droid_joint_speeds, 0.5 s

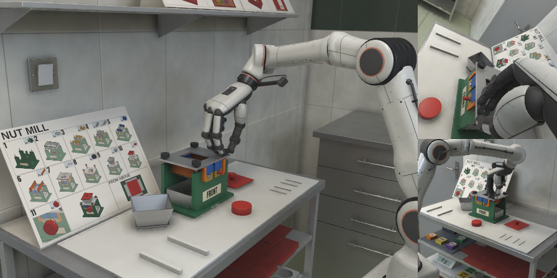R joints 10 21 79 10 99 -125, 632 42 171, 0 4 -100, 21 98 4, 18, tips 21 47 177, 34 86 178, 9 86 178, -14 57 94, -30 56 85. Torso joints 408. Base. Camera -190 907 530, 69 -67 -27, -69 -72 2

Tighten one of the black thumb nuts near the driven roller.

[-0.02, -0.31, 0.41, 0.26, -0.69, 0.76, 1.00, 0.009, 0.071, -0.031, -0.006, -0.032, -0.013, -0.002, -0.030, -0.016, 0.000, 0.001, -0.008, 0.001, 0.002, -0.007, 0.000, 0.000, 0.000, 0.000]
